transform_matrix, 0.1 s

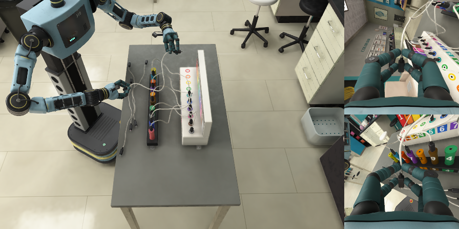R 418 -44 195, 26 87 -43, 70 -47 -54, 0, tips 18 -8 129, 19 7 128, -19 11 131, -19 -13 131. L 573 199 334, 68 -71 -18, -26 0 -97, 0, tips 18 7 129, 19 -9 129, -19 -13 131, -19 12 131. Base. Camera 1104 -764 1306, -28 50 -82, 87 49 0
right matrix: 0.669 0.697 0.259 0.418 0.158 -0.473 0.867 -0.044 0.726 -0.539 -0.427 0.195; gripper: 0.000; thumb: 0.018 -0.008 0.129; index: 0.019 0.007 0.128; middle: -0.019 0.011 0.131; ring: -0.019 -0.013 0.131
left matrix: -0.685 -0.257 0.682 0.573 -0.705 -0.004 -0.709 0.199 0.185 -0.966 -0.179 0.334; gripper: 0.000; thumb: 0.018 0.007 0.129; index: 0.019 -0.009 0.129; middle: -0.019 -0.013 0.131; ring: -0.019 0.012 0.131
base: 0.000 0.000 0.000

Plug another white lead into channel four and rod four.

right matrix: 0.639 0.667 0.382 0.432 0.049 -0.531 0.846 -0.053 0.767 -0.522 -0.372 0.191; thumb: 0.019 0.010 0.119; index: 0.019 -0.018 0.112; middle: -0.019 -0.024 0.108; ring: -0.019 0.022 0.109
left matrix: -0.598 -0.410 0.689 0.568 -0.710 -0.129 -0.692 0.212 0.373 -0.903 -0.214 0.313; thumb: 0.019 -0.006 0.122; index: 0.019 0.013 0.117; middle: -0.019 0.015 0.116; ring: -0.019 -0.017 0.115
